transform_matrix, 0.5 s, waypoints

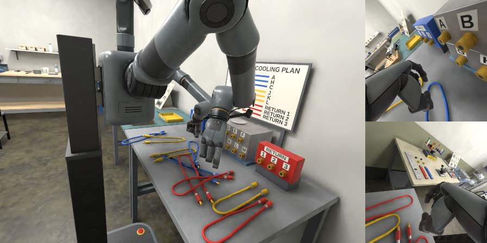R 243 -359 996, 0 0 -100, -77 -64 1, 13, tips 17 26 108, 26 67 109, 6 44 75, -13 40 67. L 463 103 876, 0 0 -100, -15 -99 0, 13, tips 17 -26 108, 26 -66 109, 6 -44 75, -13 -41 66. Base. Camera -91 -737 1279, 46 83 -30, 88 -46 8
right matrix: 0.639 -0.770 -0.005 0.243 -0.770 -0.639 -0.002 -0.359 -0.001 0.005 -1.000 0.996; gripper: 0.013; thumb: 0.017 0.026 0.108; index: 0.026 0.067 0.109; middle: 0.006 0.044 0.075; ring: -0.013 0.040 0.067
left matrix: 0.989 -0.147 -0.005 0.463 -0.147 -0.989 -0.004 0.103 -0.004 0.004 -1.000 0.876; gripper: 0.013; thumb: 0.017 -0.026 0.108; index: 0.026 -0.066 0.109; middle: 0.006 -0.044 0.075; ring: -0.013 -0.041 0.066
base: 0.000 0.000 0.000

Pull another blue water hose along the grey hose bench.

right gripper: 0.012; thumb: 0.018 0.026 0.107; middle: 0.006 0.043 0.075; ring: -0.013 0.041 0.067
left matrix: 0.849 -0.528 -0.001 0.476 -0.528 -0.849 0.000 0.112 -0.001 0.001 -1.000 0.872
